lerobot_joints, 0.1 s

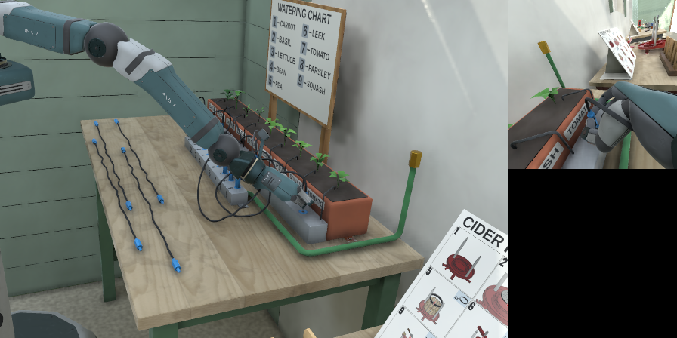R joints 73 88 46 -14 68, 342 -779 901, 71 -39 -59, -51 -86 -4, 3, tips 17 34 106, 18 58 108, 7 45 63. Torso joints 771. Base. Camera -662 -1162 1427, 81 43 -39, 49 -87 6
{"j1.pos": 72.6, "j2.pos": 87.8, "j3.pos": 45.5, "j4.pos": -13.6, "j5.pos": 68.2, "grip.pos": 3, "thumb_x.pos": 17.2, "thumb_y.pos": 33.9, "thumb_z.pos": 106.0, "index_x.pos": 18.2, "index_y.pos": 58.3, "index_z.pos": 108.5, "middle_x.pos": 6.5, "middle_y.pos": 44.8, "middle_z.pos": 62.6, "t1.pos": 771.3, "forward.pos": 0.0, "left.pos": 0.0, "turn_left.pos": 0.0}

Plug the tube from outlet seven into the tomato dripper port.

{"j1.pos": 72.6, "j2.pos": 87.7, "j3.pos": 45.6, "j4.pos": -13.6, "j5.pos": 68.2, "grip.pos": 0, "thumb_x.pos": 17.3, "thumb_y.pos": 38.6, "thumb_z.pos": 104.1, "index_x.pos": 19.2, "index_y.pos": 51.3, "index_z.pos": 105.3, "middle_x.pos": 6.6, "middle_y.pos": 44.6, "middle_z.pos": 63.2, "t1.pos": 771.4, "forward.pos": 0.0, "left.pos": 0.0, "turn_left.pos": 0.0}
